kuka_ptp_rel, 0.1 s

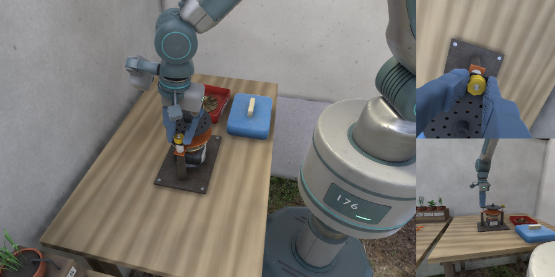R joints 54 26 106 -2 42 107, 345 -445 169, 4 -10 -99, 34 -93 10, 24. Torso joints 163. Base. Camera 711 -124 620, -61 -38 -69, -52 85 0

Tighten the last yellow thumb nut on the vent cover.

PTP_REL {A1 -0.17, A2 0.15, A3 -0.20, A4 -0.94, A5 0.65, A6 9.58}
GRIP(0.0)
